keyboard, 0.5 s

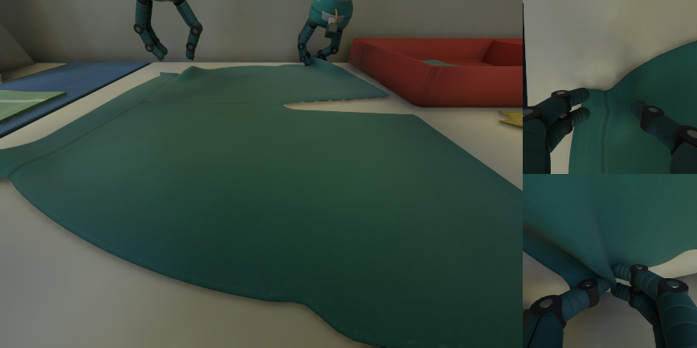R 132 104 623, -15 87 48, -98 -18 2, 0, tips 0 -7 142, 12 9 145, -12 8 145. L -183 71 515, -5 97 25, 100 7 -4, 43, tips 0 31 146, 12 -29 147, -12 -29 147. Base. Head 0 38. Camera 924, 0 62 79, 100 0 0

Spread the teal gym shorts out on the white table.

L> d1 r1 z17 thumb 0 2 0 index 0 -3 0 middle 0 -2 0
